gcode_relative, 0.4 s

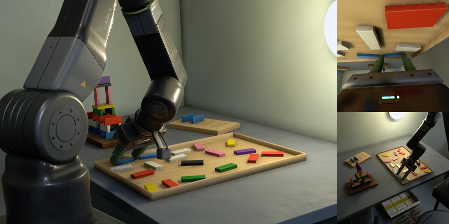R 379 230 822, 1 71 -71, -100 1 0, 51. Camera -334 -836 1194, 61 76 -20, 77 -63 -5

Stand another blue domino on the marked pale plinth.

G91 G1 X3.9 Y0.4 Z15.8 A-0.2 B-0.9 C1.5 S45.1
